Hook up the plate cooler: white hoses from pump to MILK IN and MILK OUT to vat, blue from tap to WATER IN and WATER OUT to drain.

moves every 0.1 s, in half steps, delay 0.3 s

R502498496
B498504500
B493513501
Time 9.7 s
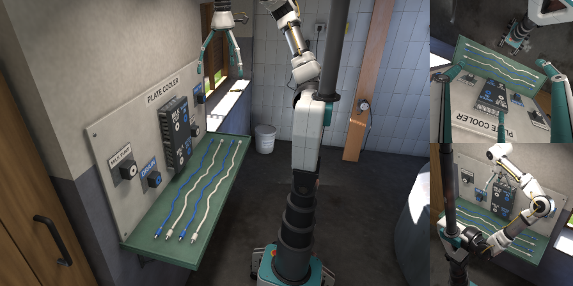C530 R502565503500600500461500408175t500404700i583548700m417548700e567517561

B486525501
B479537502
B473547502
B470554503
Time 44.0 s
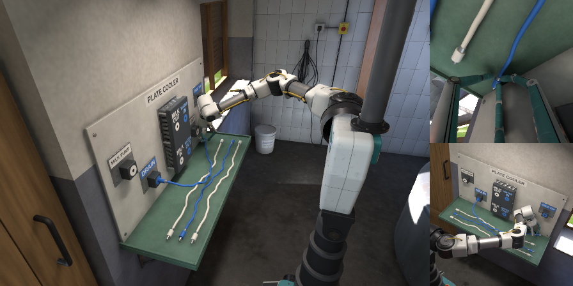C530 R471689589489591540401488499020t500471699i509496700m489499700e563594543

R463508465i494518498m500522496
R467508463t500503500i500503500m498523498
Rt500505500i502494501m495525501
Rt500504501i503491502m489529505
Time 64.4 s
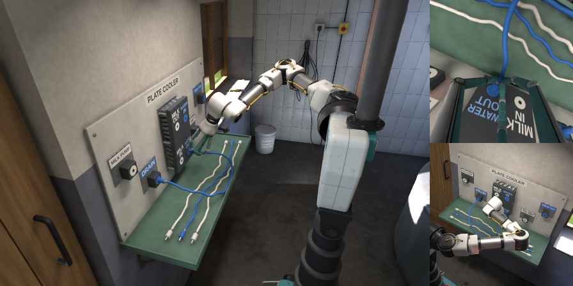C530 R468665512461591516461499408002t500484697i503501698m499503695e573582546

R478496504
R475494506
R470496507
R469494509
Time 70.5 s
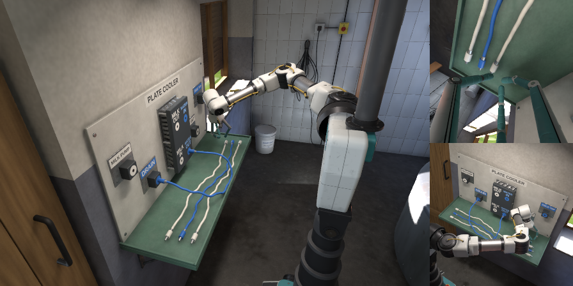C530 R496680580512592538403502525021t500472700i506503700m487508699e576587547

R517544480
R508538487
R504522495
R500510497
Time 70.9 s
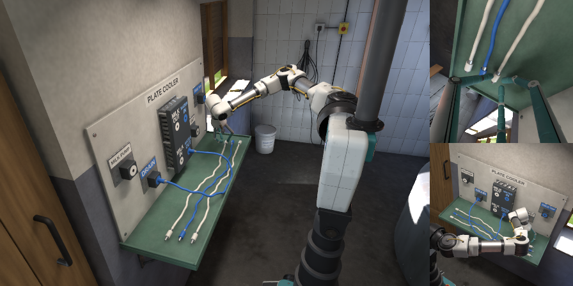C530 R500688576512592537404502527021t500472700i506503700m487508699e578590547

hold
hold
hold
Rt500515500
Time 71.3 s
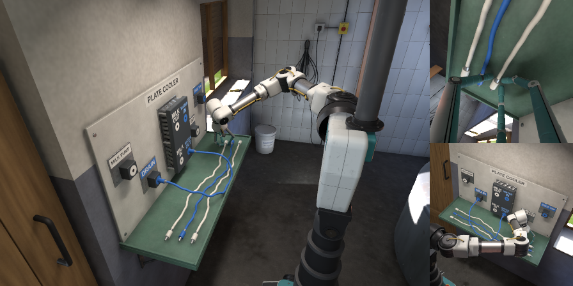C530 R500691575512592537404502527020t500472700i505503699m487508699e577591547

Ri501500500
Ri502501500
Rt500508499
Rt500510498i503499500
Rt500512497i503497501
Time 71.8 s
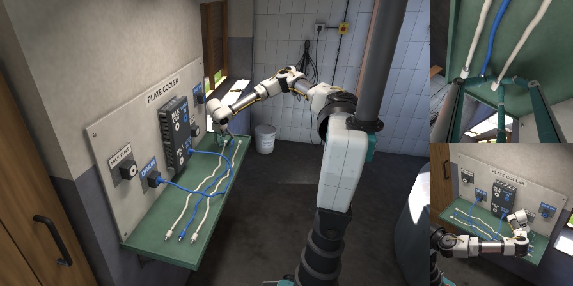C530 R500691575512592537404502527013t500483700i505504699m487508700e577591547

Rt500513496i503494501m500497500
Ri503491501m500495500
Rt500513494i504488500m501493499
Ri504485500m501492499
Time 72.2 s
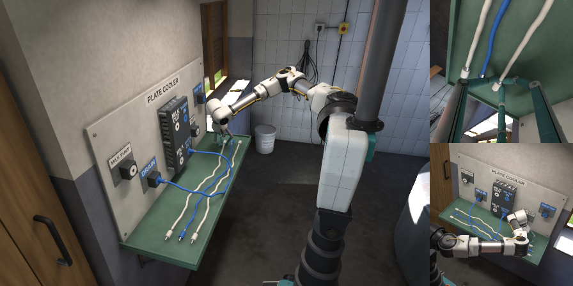C530 R500691575512592537404502527013t500486700i505506699m486510700e577591547

hold
hold
R503498498500502500500t500507498i490493496m510495497
Rt500524490i470482483m530483485
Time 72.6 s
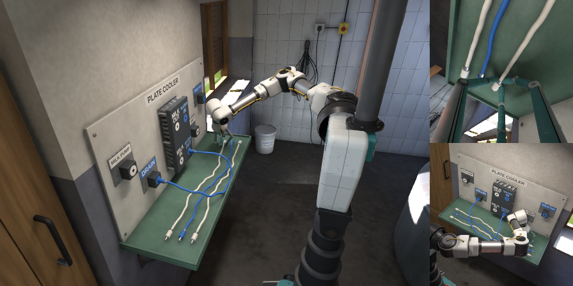C530 R500691575512592537404502527012t500485699i505505700m486508700e577591547

Rt500539481i454472467m547473470
Rt500545477i449469460m547470466
Rt500541480i452471465m538475474
Rt500533486i461475474m528480483
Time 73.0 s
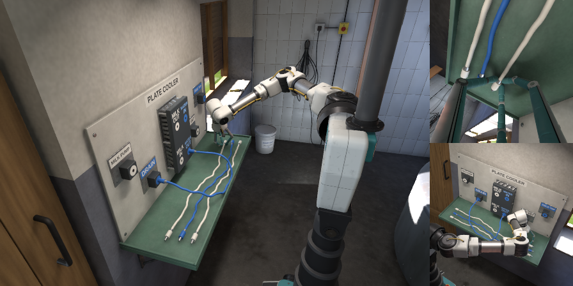C530 R500691575512592537404502527005t500486699i503504700m497506697e577592547

Rt500531487i463476476m526481485
hold
hold
R508472494
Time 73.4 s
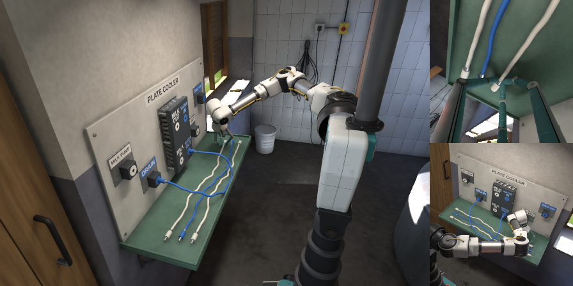C530 R500691575512592537404502527003t500487699i503504700m499505695e577591547

R516448491500496500500
R522426486498482501500
R524422479497464500500
R521434474496448501500e577478509
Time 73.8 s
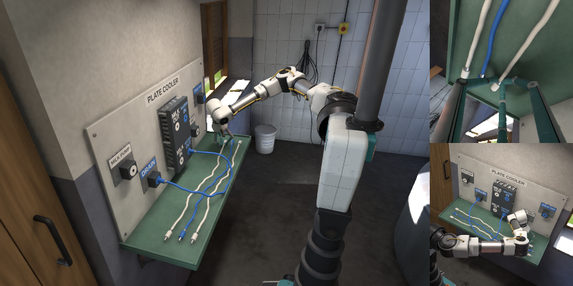C530 R500689575512592537404502527003t500486699i503504700m498505695e579590548

R515450471496436501500
R513462470496430501500
R511468472494428499500t500535484i458473471m532478480
R508468471494428499500t500539481i454471466m536475476
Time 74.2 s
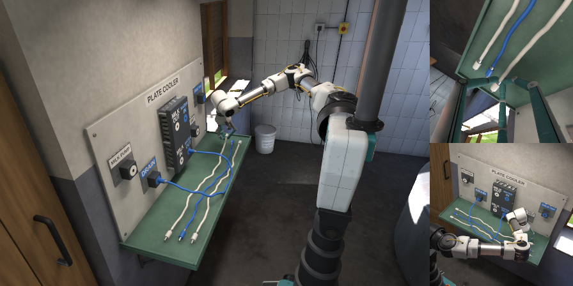C530 R503678572504593537400502506003t500486699i503504700m498505695e591587549

R504466469494428499500t500538482i455471467m535476477
R499464466496428501500t500531486i463476475m527481484
R495464461496428501500t500531487i463476476
R489464456497428500500
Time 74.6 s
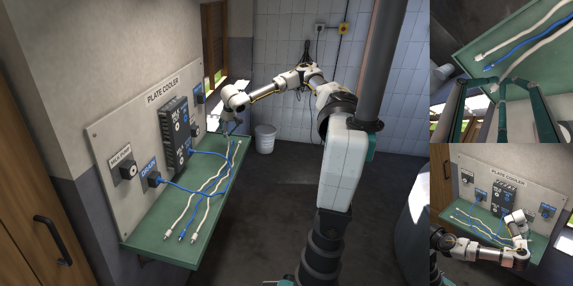C530 R504672567487594532408501460003t500487698i503504699m498505695e604588549

R482462453497428500500
R474462452499426498500
R463464455500428500500
R446470465500434500500e473482500
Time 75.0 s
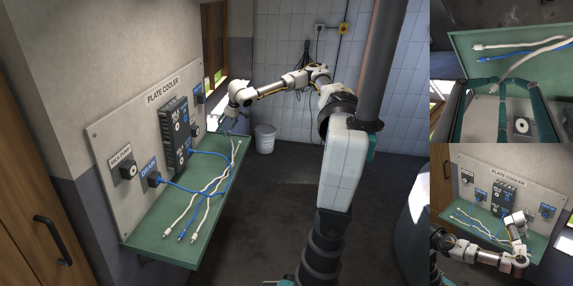C530 R502667560476594524429500429003t500487699i503504700m498505695e611588549

R433476478500444500500e454472502
R430484490500460500500e442476503
R440494500500476500500t500535484i458473471m532478480e448484501
R464498502500488500500t500539481i454471466m536475476
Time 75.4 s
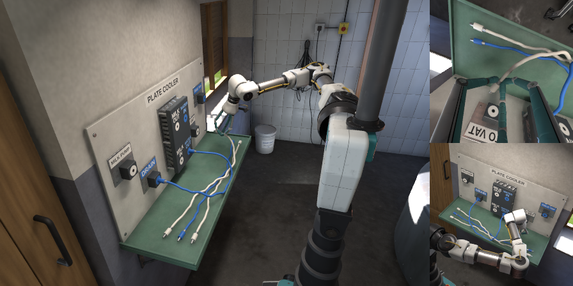C530 R493661553469594511467500406003t500487699i503504700m498505695e607585549

R484498502t500543478i450468461m540473471
R497496500
Rm540473472
hold
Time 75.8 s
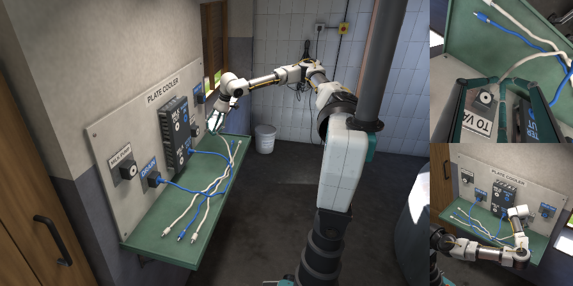C530 R485661553468594507477499403003t500487698i503505700m499505695e600583549

hold
R492496499
R482496503i450468461
R475496504
R478498504
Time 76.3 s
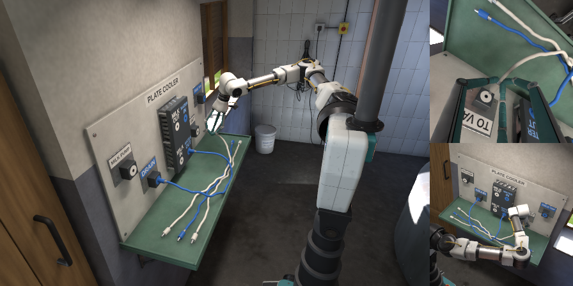C530 R485661553468594507477500403002t500487698i503505700m499505695e600583549

hold
R494496499
hold
R500496497
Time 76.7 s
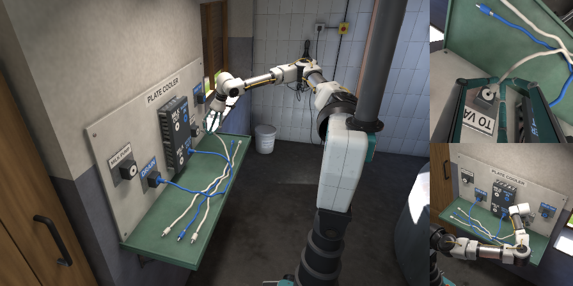C530 R481661554468594507477500403002t500487698i503505700m499505695e596582549

hold
hold
R500496497499500496500
R498496497497498490500
